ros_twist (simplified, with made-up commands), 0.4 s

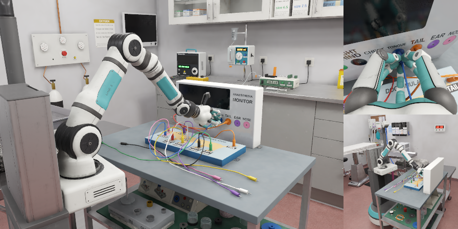R 802 104 119, 90 -3 -43, -38 -53 -76, 12, tips 0 -11 142, 12 -3 142, 11 11 144, -10 12 143, -12 -3 143. Base. Camera -259 -909 537, 59 77 -26, 79 -61 -2

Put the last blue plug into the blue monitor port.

twist: {linear: {x: -0.044, y: -0.005, z: 0.015}, angular: {x: 0.00, y: 0.02, z: 0.00}}
gripper: {position: 0.024}
thumb: {thumb_x: 0.000, thumb_y: -0.026, thumb_z: 0.006}
index: {index_x: 0.025, index_y: -0.008, index_z: 0.008}
middle: {middle_x: 0.013, middle_y: 0.021, middle_z: 0.003}
ring: {ring_x: -0.012, ring_y: 0.018, ring_z: 0.007}
little: {little_x: -0.025, little_y: -0.012, little_z: 0.007}
cmd_vel: {linear: {x: 0.000, y: 0.000}, angular: {z: 0.000}}
